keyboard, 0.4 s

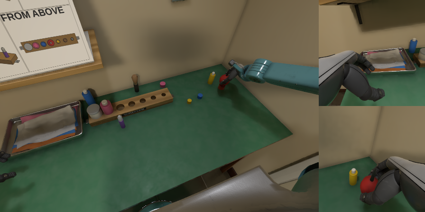R 327 510 558, -39 89 26, 57 1 82, 43, tips 15 17 124, 22 74 125, 4 74 125. L -451 457 126, 35 87 35, 71 0 -70, 54, tips 15 -12 124, 21 -81 126, 4 -82 125. Base. Head -20 53. Camera 1365, 0 80 61, 100 0 0

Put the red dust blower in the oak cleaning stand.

R> a30 r14 s8 q3 x14 L> x1
